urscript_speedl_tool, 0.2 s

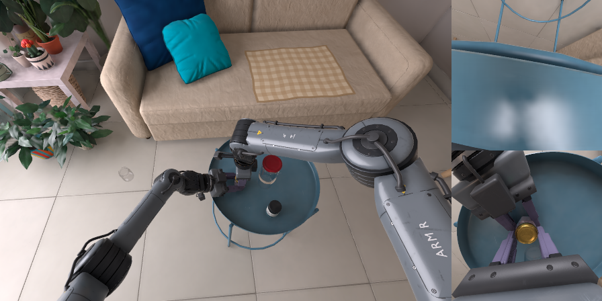R 61 732 333, 0 100 0, 3 0 100, 44. L 51 777 331, 87 44 21, -24 0 97, 43. Base. Head -6 58. Camera 1300, 0 85 53, 100 0 0

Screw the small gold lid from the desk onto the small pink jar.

speedl(in_tool([0.000, 0.005, -0.010, 0.00, -0.01, 0.87]), a=5) # right
rq_move(161) # right
speedl(in_tool([0.000, 0.000, 0.000, 0.00, 0.00, 0.00]), a=5) # left
rq_move(165) # left
set_base([0.000, 0.000, 0.00])
set_head([0.00, 0.00])
